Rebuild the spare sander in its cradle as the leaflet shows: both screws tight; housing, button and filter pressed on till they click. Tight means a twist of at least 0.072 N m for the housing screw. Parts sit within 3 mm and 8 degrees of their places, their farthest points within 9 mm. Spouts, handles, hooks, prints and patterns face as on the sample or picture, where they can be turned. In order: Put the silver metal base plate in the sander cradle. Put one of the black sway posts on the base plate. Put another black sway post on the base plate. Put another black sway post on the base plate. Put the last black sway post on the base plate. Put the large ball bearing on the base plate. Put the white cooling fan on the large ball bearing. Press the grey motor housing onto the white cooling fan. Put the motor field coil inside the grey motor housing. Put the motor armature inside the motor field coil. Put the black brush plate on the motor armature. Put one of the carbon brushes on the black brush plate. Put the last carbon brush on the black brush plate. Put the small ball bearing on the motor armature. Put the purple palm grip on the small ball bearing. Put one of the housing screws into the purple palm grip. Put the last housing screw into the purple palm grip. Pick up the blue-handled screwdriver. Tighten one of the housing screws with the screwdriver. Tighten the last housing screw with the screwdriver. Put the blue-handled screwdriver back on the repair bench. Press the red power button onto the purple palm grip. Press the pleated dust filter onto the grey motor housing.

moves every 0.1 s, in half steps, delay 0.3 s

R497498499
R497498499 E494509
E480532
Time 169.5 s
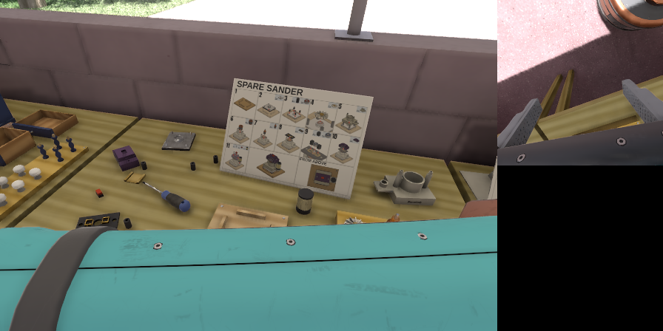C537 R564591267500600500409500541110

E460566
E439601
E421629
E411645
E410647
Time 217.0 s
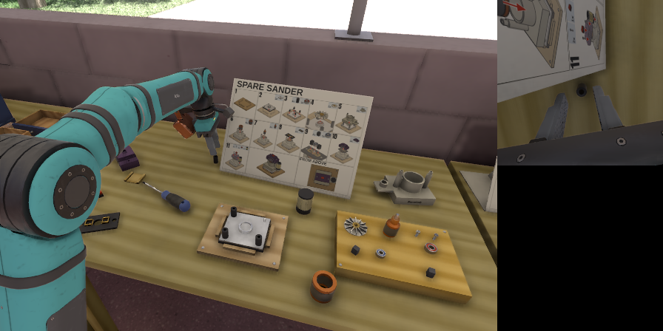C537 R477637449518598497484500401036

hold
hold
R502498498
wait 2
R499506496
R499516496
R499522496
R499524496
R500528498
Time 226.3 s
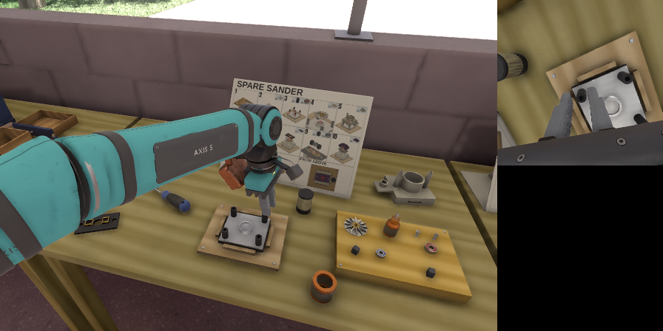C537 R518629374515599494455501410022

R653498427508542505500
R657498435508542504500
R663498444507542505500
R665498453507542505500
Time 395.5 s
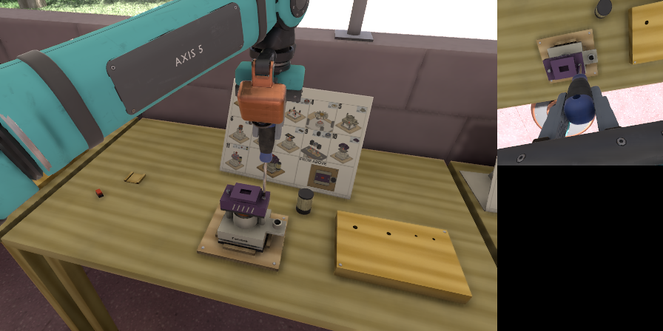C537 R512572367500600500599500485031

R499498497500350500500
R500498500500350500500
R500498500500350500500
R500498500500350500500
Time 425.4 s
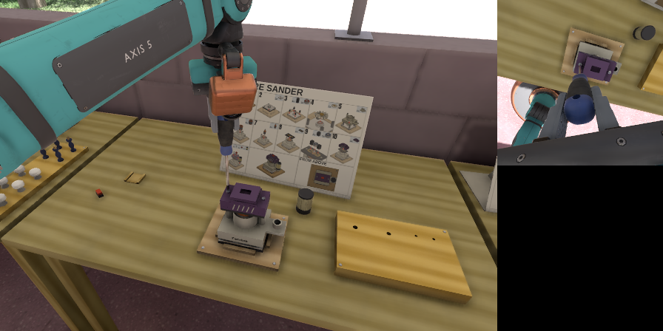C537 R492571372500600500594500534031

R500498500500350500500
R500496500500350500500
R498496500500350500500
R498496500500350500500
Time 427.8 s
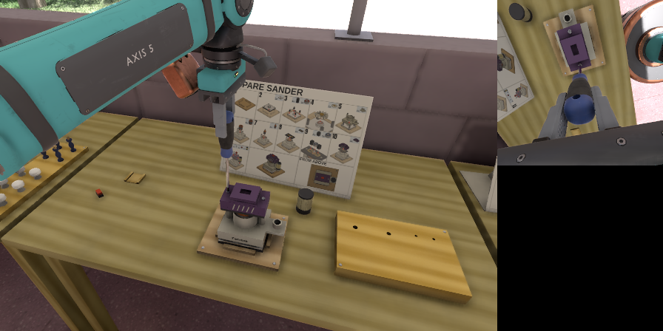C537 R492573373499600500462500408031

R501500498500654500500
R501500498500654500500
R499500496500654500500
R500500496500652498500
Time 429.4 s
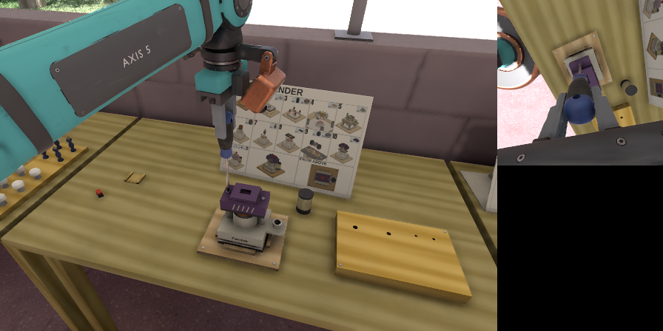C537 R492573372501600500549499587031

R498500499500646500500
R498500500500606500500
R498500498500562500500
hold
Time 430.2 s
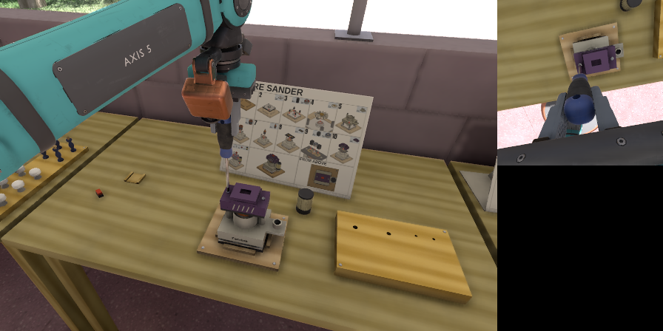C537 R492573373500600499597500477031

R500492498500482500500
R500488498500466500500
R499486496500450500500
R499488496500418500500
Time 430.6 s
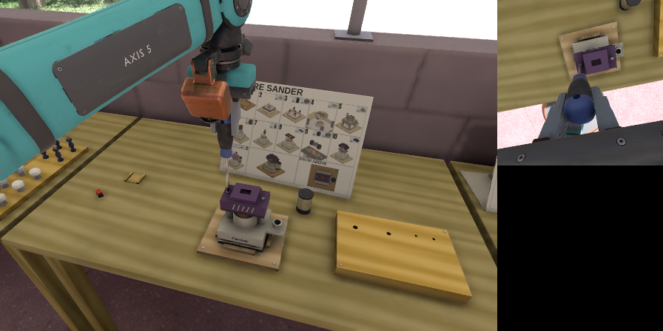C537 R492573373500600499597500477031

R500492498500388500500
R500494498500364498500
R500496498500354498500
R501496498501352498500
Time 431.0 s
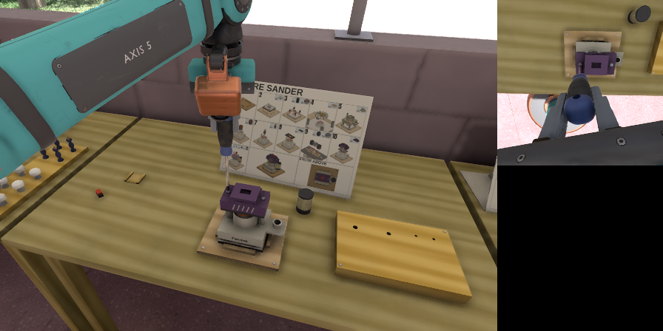C537 R492571372500600499599500516031

R499498497500350500500
R500498500500350500500
R500498500500350500500
R500496500500350500500
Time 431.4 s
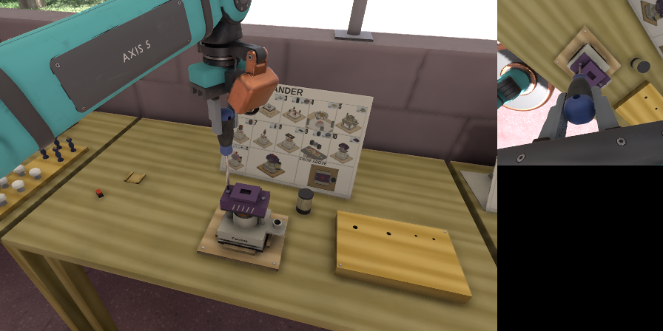C537 R492571372501600500566500575031

R500496500500350500500
R498496500500350500500
R498498500500350500500
R498498499500350500500
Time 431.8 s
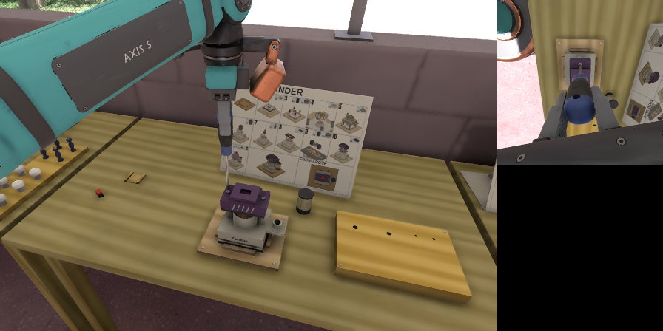C537 R493571373501600500491500600031

R498498499500350500500
R499498499500350500500
R497498499500348500500
R497496499501348502500
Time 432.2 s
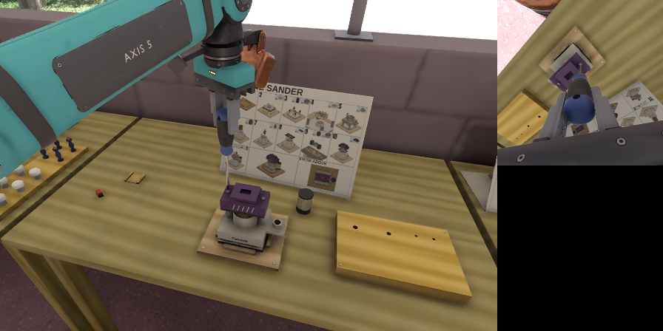C537 R493571373500600500416500554031

R496496499500348502500
R496496498500350500500
R496498499500350500500
R496502498500350500500
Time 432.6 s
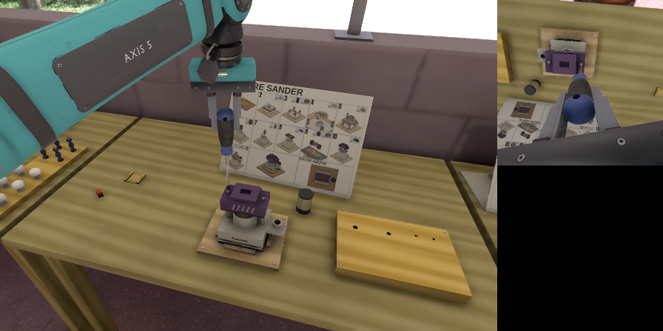C537 R492571373500600501401500485031

R497504498500354500500
R497508497500380500500
R498510496500416500500
R499508498498484501500
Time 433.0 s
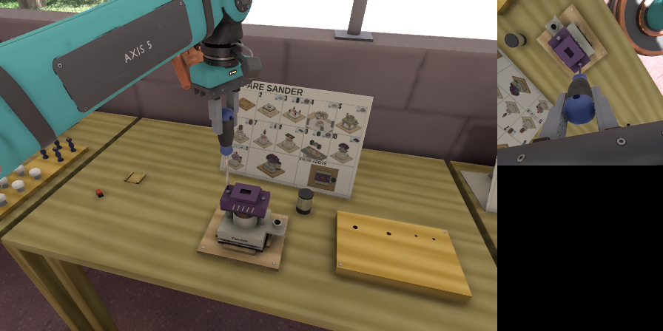C537 R492572373499600500443500418031

R500504500498548500500
R500500500500602500500
R500500498500632500500
R501500497500646500500
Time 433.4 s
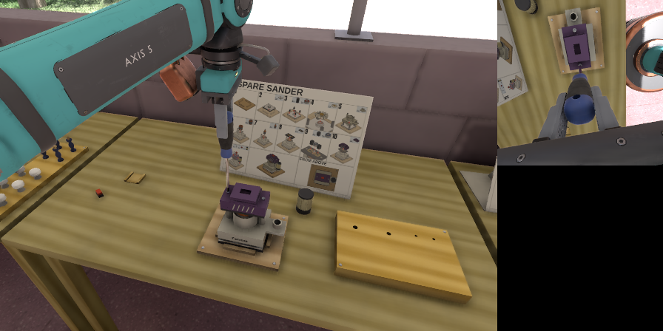C537 R492573373499600500480500402031

R501500497500652500500
R501500499500654500500
R499500497500654500500
R499500497500654500500
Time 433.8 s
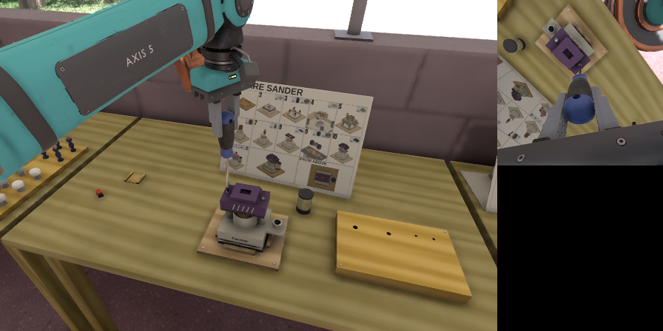C537 R492573373499600500423500436031

R499500496500654500500
R500500496500654500500
R499500496500652500500
R498500496500652500500
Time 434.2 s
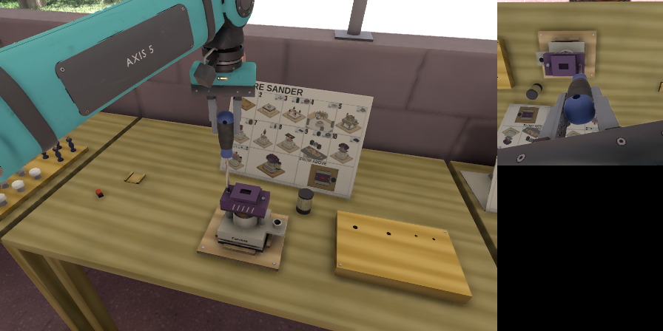C537 R492573373500600501401500513031

R498500497500652500500
R498500496500654500500
R499500497500654500500
R499500497500654500500
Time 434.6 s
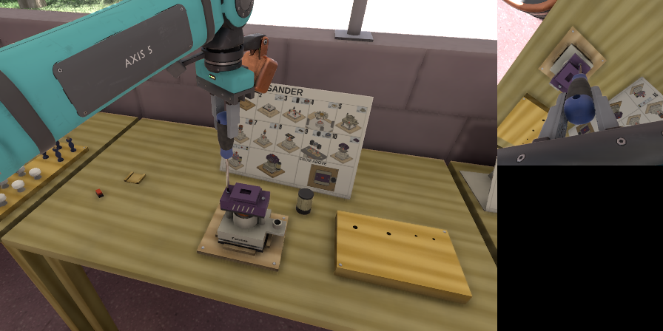C537 R493573373500600501442499581031

R498500498500654500500
R498500498500654500500
R497500499500654500500
R497500499500654500500
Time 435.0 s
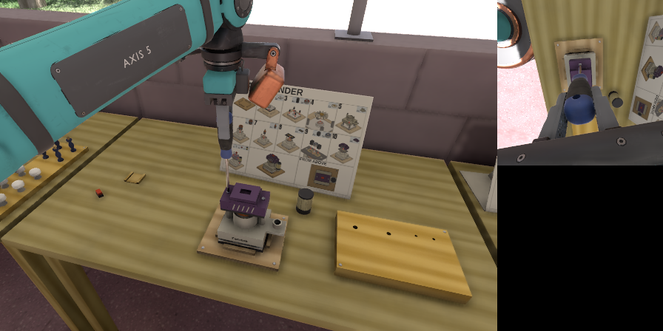C537 R492573372500600501520499598031

R497500500500652500500
R497500500500652500500
R498500499500644500500
R498500500500608500500
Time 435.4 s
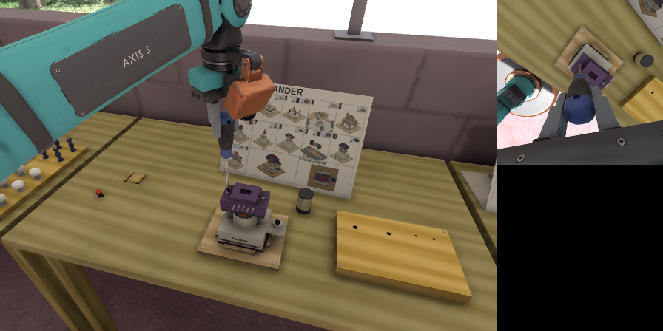C537 R492573372500600500586500552031

hold
R498500498500526500500
hold
hold
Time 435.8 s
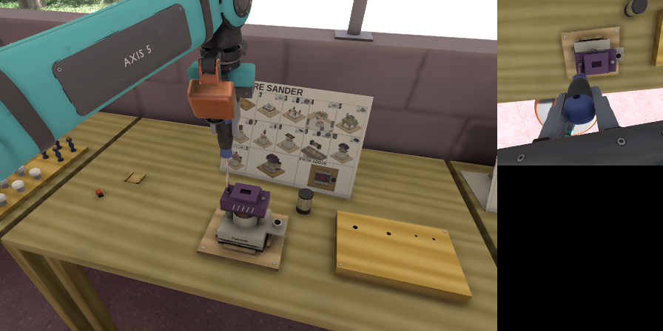C537 R492573372500600499599500483031

R500500498
R500498498500496500500
R500494498500488500500
R500490498500476500500
R500486498500462500500
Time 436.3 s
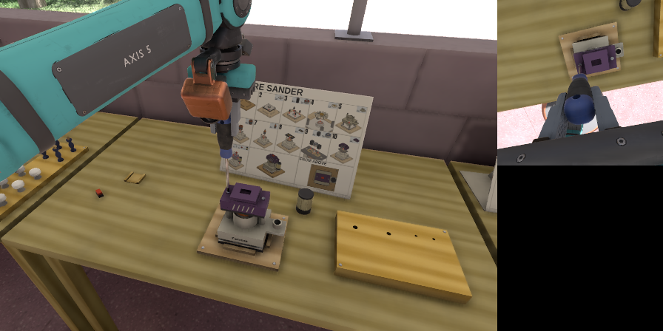C537 R492573372500600499597500477031

R500486498500436500500
R500490498500404500500
R500494498500376500500
R500496498500358498500
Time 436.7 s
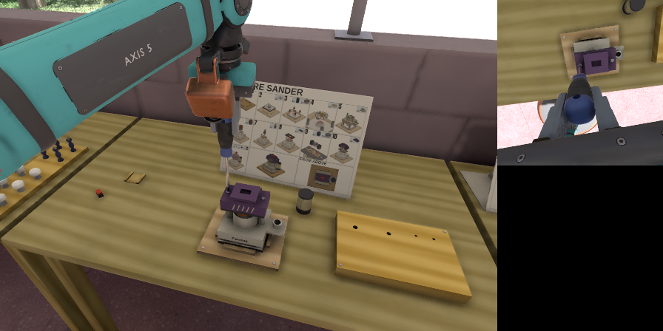C537 R492572373500600499599500486031

R500496498500352498500
R499496497501350498500
R500498497500350500500
R500498497500350500500
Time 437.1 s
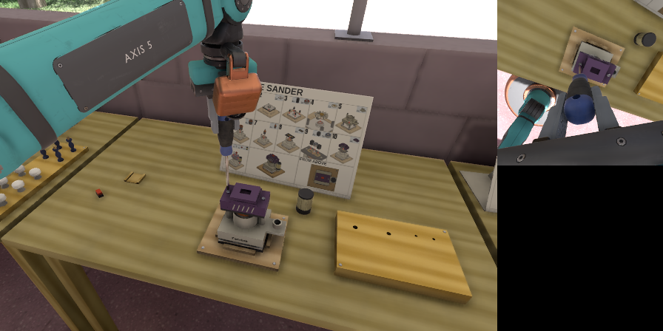C537 R492572372500600499590500543031

R500498500500350500500
R500498500500350500500
R498496500500350500500
R498496500500350500500
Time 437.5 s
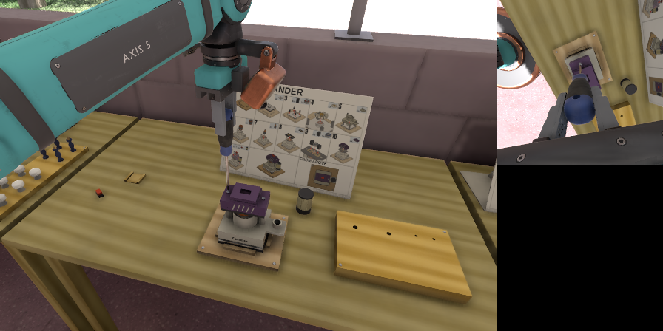C537 R492571372501600500531500595031

R498496499500350500500
R498498499500350500500
R498498499500350500500
R497498500500348500500
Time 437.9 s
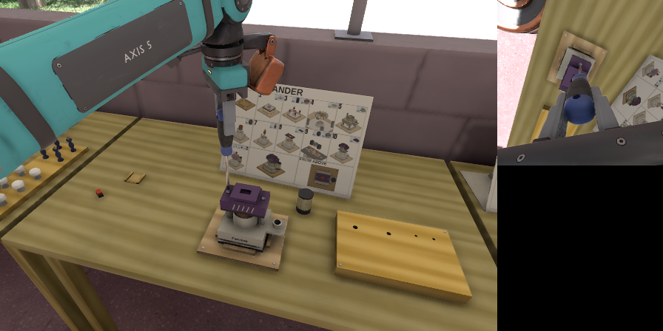C537 R492571373501600500452500588031

R497498499500348500500
R498498499500348500500
R498498498500350502500
R496496497500350502500
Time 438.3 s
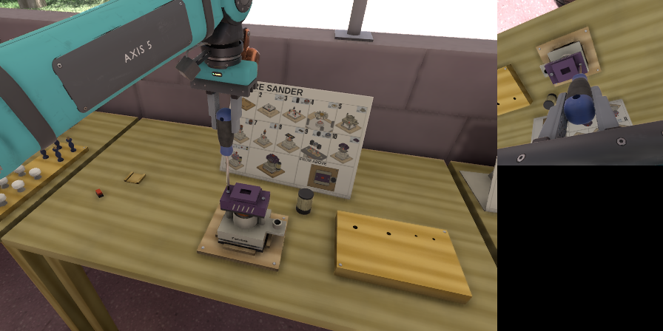C537 R492571373500600500403500526031

R496498499499350502500
R497502498500350500500
R497506497500366500500
R498510497500394500500
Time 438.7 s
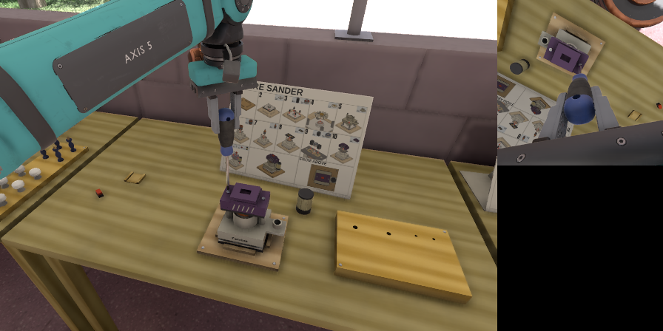C537 R492572373500600501415500447031

R499510498500450500500
R499506498499516498500
R500502500500578500500
R500500500500620500500
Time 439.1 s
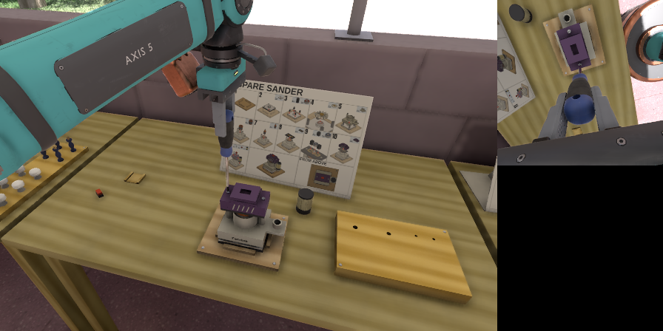C537 R492572373499600500474500404031

R500500500500640500500
R502500499500650500500
R500500497500652500500
R500500497500654500500
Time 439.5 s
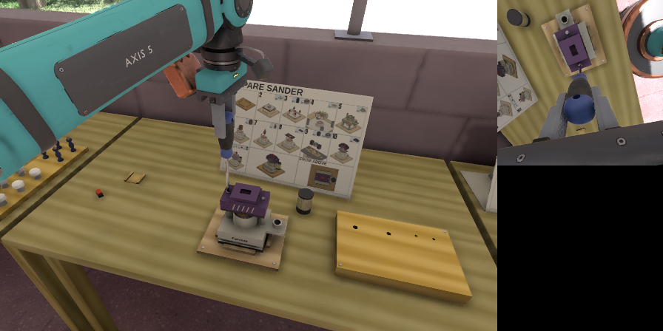C537 R492573373499600500454500411031

R499500497500654500500
R499500496500654500500
R500500496500654500500
R500500496500654500500
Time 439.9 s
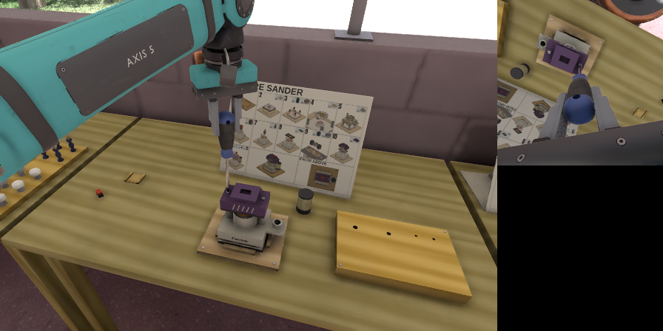C537 R492573373499600500404500472031

R499500496500654500500
R498500497500654500500
R497500497500654500500
R500500497500654500500
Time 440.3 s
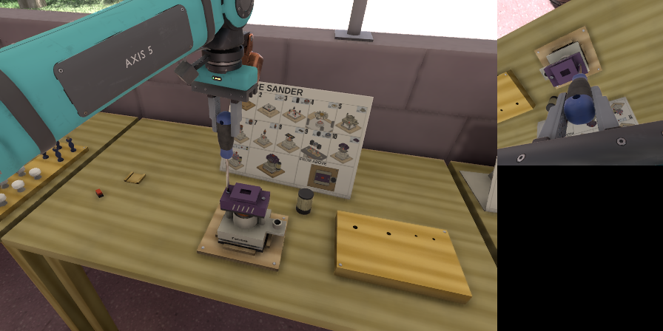C537 R493573373500600501414499551031

R499500497500654500500
R498500498500654500500
R498500498500654500500
R498500498500654500500
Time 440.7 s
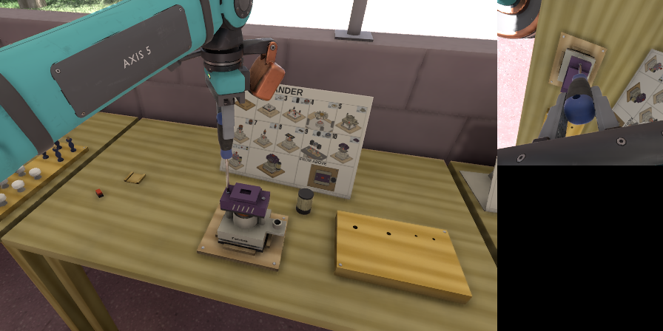C537 R492573372501600501479499598031

R497500499500652500500
R497500500500652500500
R497500500500652500500
R498500499500654500500
